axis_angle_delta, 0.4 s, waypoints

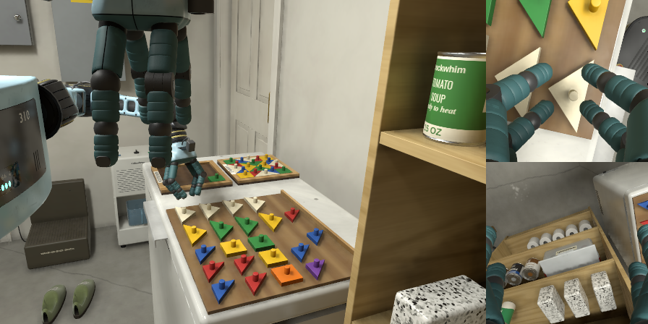R 406 -267 398, 0 0 -100, 0 100 0, 112, tips 19 -66 131, 19 66 131, -19 66 131, -19 -66 131. L 362 313 81, 23 -36 -91, -85 -53 0, 23, tips 19 19 131, 19 -20 131, -19 -20 131, -19 20 131. Base. Camera 473 -575 473, 4 95 -32, 100 -3 2

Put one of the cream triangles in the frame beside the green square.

right position: 0.0 0.0 0.0; rotation: 0.46 -0.89 0.00 0.1
left position: -0.3 -0.8 -3.7; rotation: -0.16 0.08 -0.98 2.0; index: 0.0 0.0 0.0; middle: 0.0 0.0 0.0; ring: 0.0 0.1 0.0
base: 0.0 0.0 0.0
